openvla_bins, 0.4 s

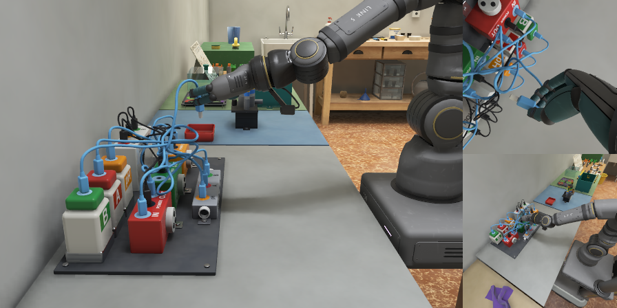R -59 -108 840, -66 10 75, -72 23 -66, 7, tips 11 28 104, 19 48 105, 3 46 105. Base. Camera 415, 0 -94 -33

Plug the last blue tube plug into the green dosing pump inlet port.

80 130 124 128 128 128 0 128 128 128 128 128 128 128 128 128 128 128 128
